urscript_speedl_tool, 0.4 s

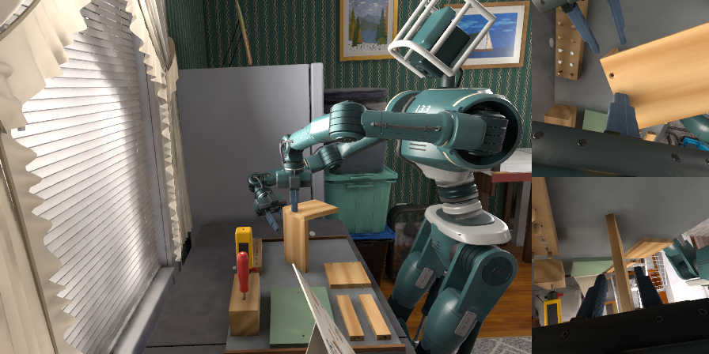R 36 478 1259, 42 59 -69, 85 1 52, 40. L 76 391 1189, -1 100 0, 100 1 1, 0. Base. Camera 1351, -1 23 97, 100 4 0

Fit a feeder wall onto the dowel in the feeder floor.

speedl(in_tool([0.004, -0.002, 0.063, 0.00, 0.00, 0.01]), a=5) # right
rq_move(163) # right
speedl(in_tool([0.000, 0.000, 0.000, 0.00, 0.00, 0.00]), a=5) # left
rq_move(255) # left
set_base([0.000, 0.000, 0.000])
